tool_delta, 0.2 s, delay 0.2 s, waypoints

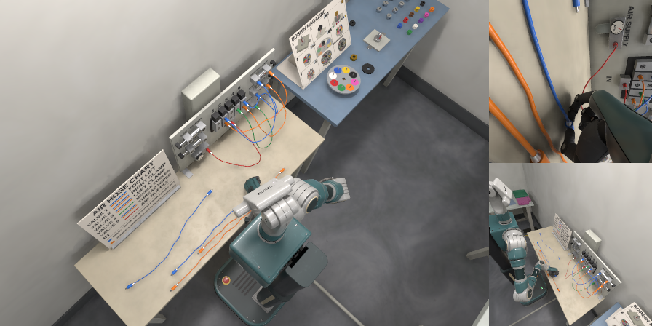R 139 1696 607, 46 71 53, -74 -1 67, 0, tips 18 35 105, 23 57 107, 6 43 71, -9 40 63, -21 39 57. Base. Camera 1702, 4 92 39, 100 -4 0

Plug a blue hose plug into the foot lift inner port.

R487500467505500488500t501507498i496492497m500500495r500500495l500501496 B500500500
